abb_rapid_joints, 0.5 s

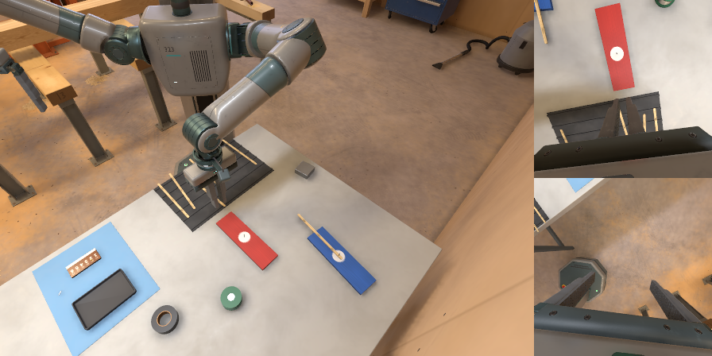R joints -4 119 22 113 -56 93 -149, 420 -459 1088, 0 0 -100, 0 -100 0, 128. L joints 116 19 -121 84 -63 73 91, 672 107 916, 0 0 -100, 60 -80 0, 15. Torso joints 580. Base. Camera 1165 210 1608, -63 5 -77, 8 100 0
T_ROB_R: MoveAbsJ [-3.7,119.4,22.0,113.4,-56.3,92.8,-149.0], vmax, fine, tool0;
T_ROB_R: g_MoveTo 128.0;
T_ROB_L: MoveAbsJ [115.7,19.1,-120.6,83.6,-62.8,73.2,90.9], vmax, fine, tool0;
T_ROB_L: g_MoveTo 15.0;
Set_torso [579.8];
Set_base [0.0,0.0,0.0];

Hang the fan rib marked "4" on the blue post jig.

T_ROB_R: MoveAbsJ [-3.7,119.4,22.1,113.4,-56.2,92.8,-149.0], vmax, fine, tool0;
T_ROB_L: MoveAbsJ [116.7,7.4,-118.7,85.6,-59.9,69.7,104.4], vmax, fine, tool0;
